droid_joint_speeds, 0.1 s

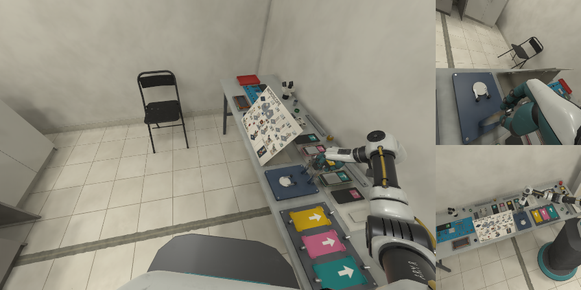R joints 32 37 64 70 -88 -72, 506 -428 171, 4 4 -100, 52 85 5, 10, tips 15 32 124, 25 55 125, 7 59 126, -10 43 56, -22 42 51. Torso joints 443. Base. Camera 70 3 783, 65 7 -76, 10 -99 0

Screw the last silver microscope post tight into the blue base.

[-0.62, 0.15, 0.81, -0.21, 0.79, 1.36, 1.00, 0.000, 0.000, 0.000, 0.000, 0.000, 0.000, 0.000, 0.000, 0.000, 0.000, 0.000, 0.000, 0.000, 0.000, 0.000, 0.000, 0.000, 0.000, 0.00]
